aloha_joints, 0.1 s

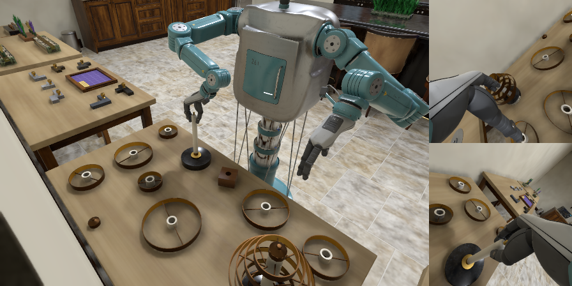R joints 91 10 -106 97 73 -109 163, 427 -99 985, 1 0 -100, 26 -97 0, 14, tips 15 30 124, 21 60 126, 4 58 125. L joints 14 64 9 118 60 -84 22, 438 420 1096, 0 0 -100, -100 0 0, 96, tips 15 12 123, 21 -106 124, 4 -106 125. Torso joints 387. Base. Camera 975 598 1542, -55 -57 -61, -73 69 1
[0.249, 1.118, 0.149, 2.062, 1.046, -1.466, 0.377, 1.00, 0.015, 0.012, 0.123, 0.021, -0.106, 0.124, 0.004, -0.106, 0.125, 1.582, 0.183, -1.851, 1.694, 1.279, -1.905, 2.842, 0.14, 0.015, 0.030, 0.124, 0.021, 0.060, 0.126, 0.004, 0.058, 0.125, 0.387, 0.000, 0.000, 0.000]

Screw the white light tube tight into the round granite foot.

[0.251, 1.118, 0.148, 2.061, 1.046, -1.466, 0.377, 1.00, 0.015, 0.012, 0.123, 0.021, -0.106, 0.124, 0.004, -0.106, 0.125, 1.591, 0.191, -1.863, 1.722, 1.254, -1.891, 2.792, 0.13, 0.015, 0.029, 0.124, 0.021, 0.061, 0.126, 0.004, 0.059, 0.125, 0.387, 0.000, 0.000, 0.000]
